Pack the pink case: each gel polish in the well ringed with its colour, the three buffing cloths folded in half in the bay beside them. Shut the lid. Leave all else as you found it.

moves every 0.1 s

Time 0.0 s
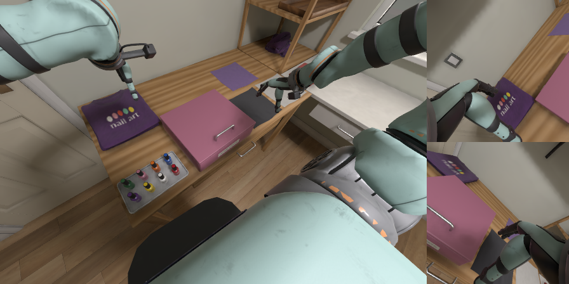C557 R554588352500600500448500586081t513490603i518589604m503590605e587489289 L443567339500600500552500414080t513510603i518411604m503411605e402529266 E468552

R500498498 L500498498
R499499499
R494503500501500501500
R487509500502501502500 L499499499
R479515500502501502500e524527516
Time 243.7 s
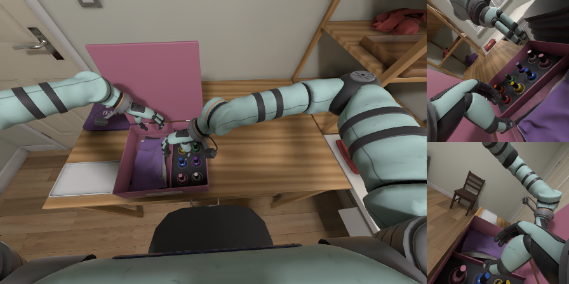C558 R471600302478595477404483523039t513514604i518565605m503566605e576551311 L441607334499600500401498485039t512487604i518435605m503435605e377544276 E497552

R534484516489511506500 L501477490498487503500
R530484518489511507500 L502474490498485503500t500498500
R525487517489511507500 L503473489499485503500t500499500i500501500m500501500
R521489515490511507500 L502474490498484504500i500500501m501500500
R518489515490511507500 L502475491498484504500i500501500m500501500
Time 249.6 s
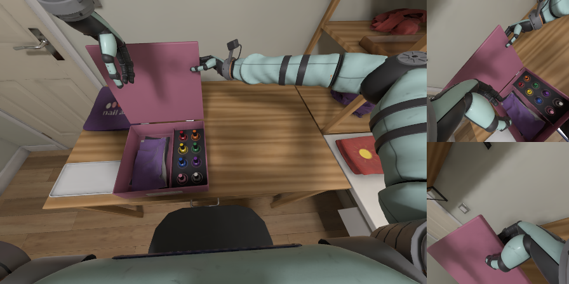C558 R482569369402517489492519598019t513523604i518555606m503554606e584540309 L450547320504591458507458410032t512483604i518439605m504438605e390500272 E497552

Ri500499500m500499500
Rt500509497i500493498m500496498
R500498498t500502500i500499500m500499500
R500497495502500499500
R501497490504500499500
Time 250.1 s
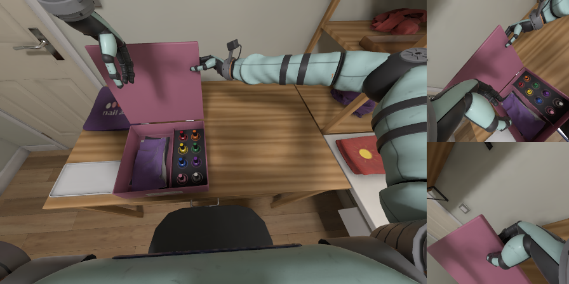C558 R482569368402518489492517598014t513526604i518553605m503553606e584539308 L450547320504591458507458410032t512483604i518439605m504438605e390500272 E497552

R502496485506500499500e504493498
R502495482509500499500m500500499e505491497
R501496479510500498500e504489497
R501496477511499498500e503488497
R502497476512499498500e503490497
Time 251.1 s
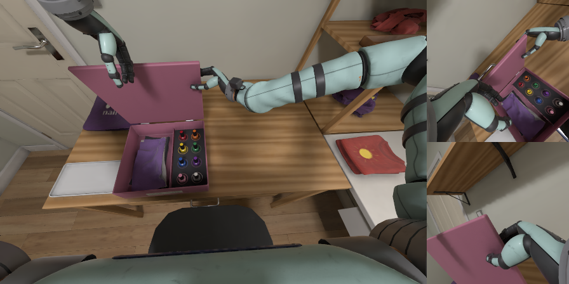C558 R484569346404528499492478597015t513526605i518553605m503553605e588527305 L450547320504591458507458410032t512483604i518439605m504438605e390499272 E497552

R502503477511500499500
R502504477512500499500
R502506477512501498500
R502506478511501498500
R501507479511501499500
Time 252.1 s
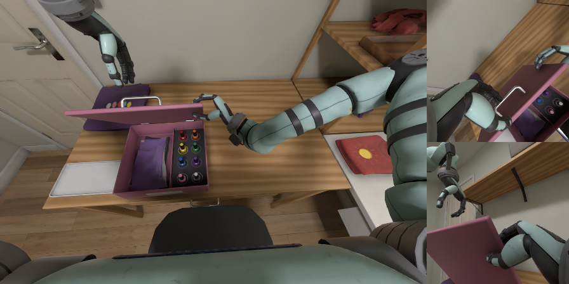C558 R485577327406531513493444582015t513525605i518553605m503553605e588537307 L450547320504591458507458410032t512483604i518439605m504438605e390500273 E497552

R500501495t499500499
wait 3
Rt500501500
hold
R501499499
Rt500502500
hold
hold
L500503502498500500500
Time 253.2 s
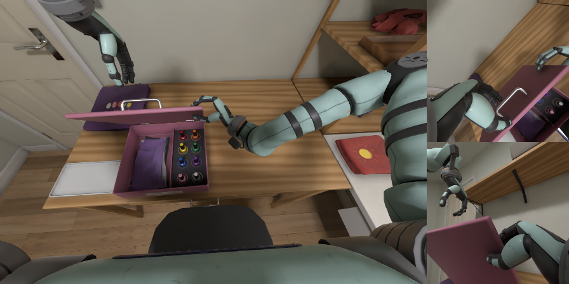C558 R485577326406531514494443582016t513525604i518553605m503553605e588539307 L450547320504591458507458410032t512483604i518439605m504438605e390500273 E497552

R501498500t500502500 L500508506495500500500t500499500
L499514511492500499500m500501500
L498518514490500499500m500499500
R500499499 L498519515489500499500m500501500
L498518514490500499500
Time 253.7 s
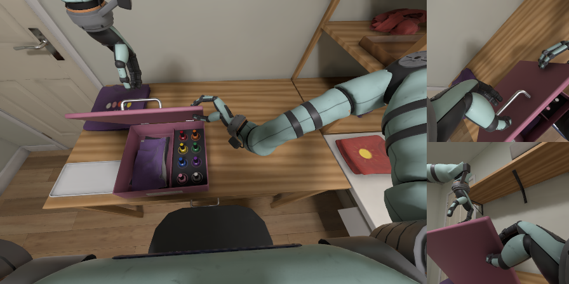C558 R485577326406531514494443582016t513525605i518553605m503553605e588539307 L450555326505582444507443418031t513483604i518439605m504438605e394504281 E497552

Rt500503499 L498515511492500499500
L499510507494500500500
L500504502
hold
L500499499
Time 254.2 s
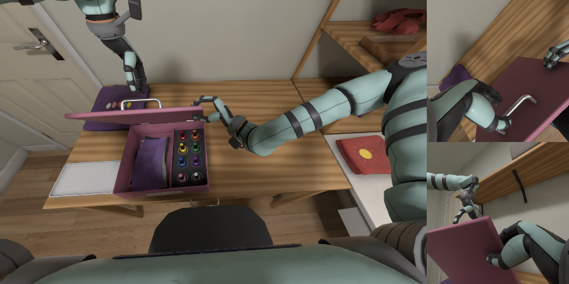C558 R485577326406531514494443582015t513525604i518553605m503553605e588539307 L449560330505577436506436424031t513483604i518439605m504439605e397507285 E497552

hold
hold
hold
Rt499502500 L501498499
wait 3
Rt500502499 L500500498
L501503495t500495500i500503500m500501500
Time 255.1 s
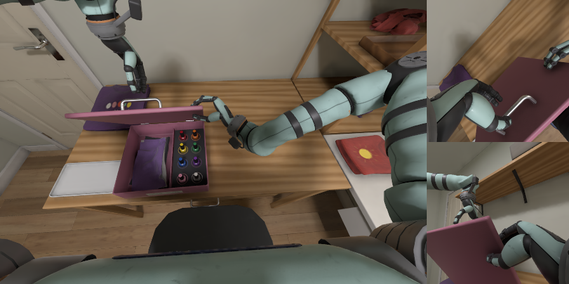C558 R485577326406531514494443582015t513526605i518553605m503553605e588539307 L449560330505577436506436423031t513483604i518439605m504439605e397507285 E497552

L501506492t500498500i500502500
L501507491t500496499i500503500m500501500
L501508491t500501500i500501500m500501500
L501508491t500501500m500499500
L501506492m500501500
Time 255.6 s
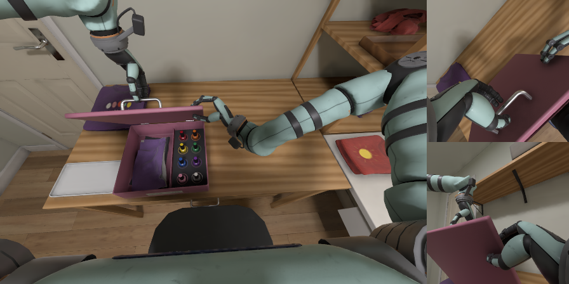C558 R485577326406531514494443582015t513526604i518553605m503553605e588539307 L450565326505577436506436423026t513480604i518442605m504440605e395508284 E497552

L501503494
L501501497
hold
L500499499
Lt500498500i500503500m500502500
Lt500495500i500505500m500504500
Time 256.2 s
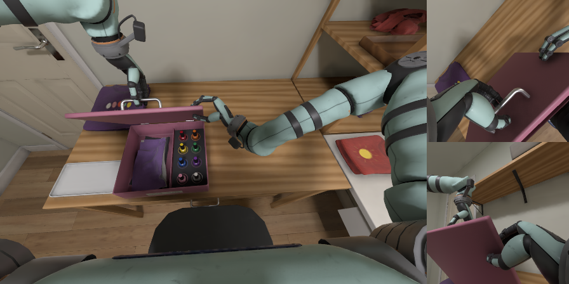C558 R485577326406531514494443582015t513526604i518553605m503553605e588539307 L450567324505577436506436423025t513480604i518442605m504442605e394509284 E497552

Li500505500m500504500
Lt500496500i500505500m500504500
Lt500496500i500505500m500504500
Lt500496500i500505500m500504500
Lt500496500i500505500m500504500
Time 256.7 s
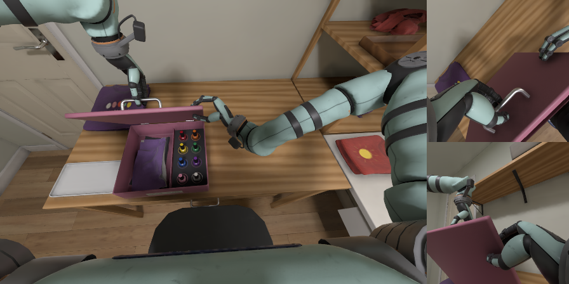C558 R485577326406531514494443582015t513526604i518553605m503553605e588539307 L450567324505577436506436423011t513473604i518450605m504448605e394509284 E497552

Lt500496500i500505500m500505500
Lt500496500i500506500m500505500
Lt500496500i500505500m500505500
Lt500496500i500502499m500505500
Lt500496500i500501499m500504500
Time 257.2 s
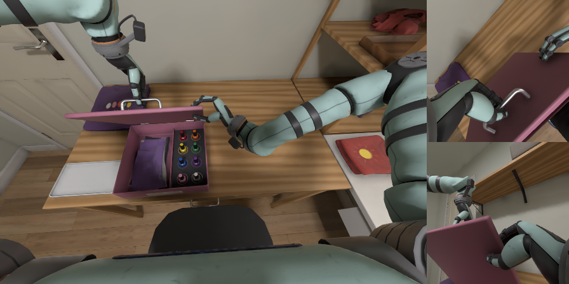C558 R485577326406531514494443582015t513525604i518553605m503553605e588539307 L450567324505577436506436423001t513468605i518454607m504456605e394509284 E497552

Lt500496498i499507497m500501499
Rt499502500 Lt501486495i499513495m500502498
Lt503478490i498519492m500505497
Lt503477489i498519491m500505497
hold
hold
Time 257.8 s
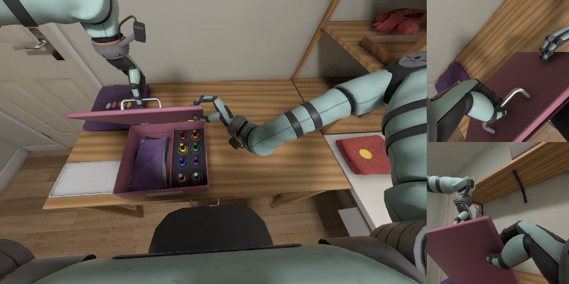C558 R485577326406531514494443582015t512526605i518553605m503553605e588538306 L450567324505577436507436423000t513465603i518457606m503459604e394509284 E497552

Rt500502500
hold
hold
R505498499t500499499i500502500m500502500
R511497499
R516497499t500493499i500505500m500506500
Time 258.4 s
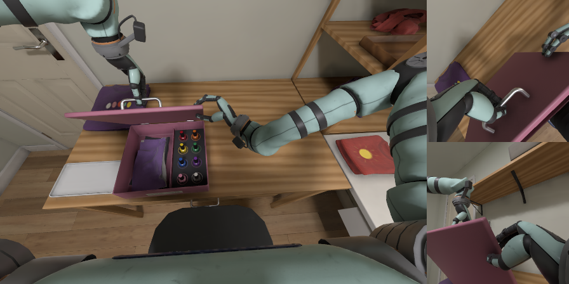C558 R488577326406531514494443582017t512525604i518555605m503555605e591538305 L450567324505577436506436423000t513465603i518457606m503458604e394509284 E497552

R521497499t500496500i500502500m500502500
R527497499t500492500i500506500m500506500
R531498499500499500500t500497500i500503500m500503500
R533499499497499498500t500493500i500507500m500507500
R533501500493499496500t500498500i500502500m500502500e525481477
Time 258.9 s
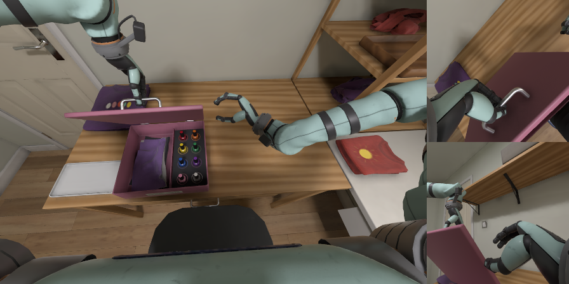C558 R504577326407534512492446584033t512517604i518563605m503563605e604534296 L450567324505577436507436423000t513465603i518457606m503458604e394509284 E497552

R533502500491498494500t501493500i500506500m500507500e521480476
R532504500491498494500t501498500i500502500m500502500
R532504500491499494500t500493500i500507500m500507500
R531503500491499494500t500498500i500502500m500502500
R525503499493499495500t500493500i500506500m500506500
